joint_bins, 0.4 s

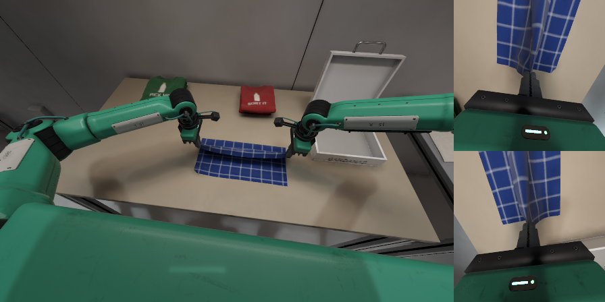R joints 98 40 -122 109 -94 57 -21, 541 -176 904, 4 8 -100, 100 0 4, 2. L joints 60 45 -74 109 -111 87 -28, 538 185 903, 4 -8 -100, -100 -1 -4, 2. Torso joints 691. Base. Head 8 55. Camera 127 10 1471, 56 8 -82, 14 -99 0

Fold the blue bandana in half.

116 128 119 141 98 119 153 0 113 132 119 140 107 118 140 0 128 128 128 128 128 128
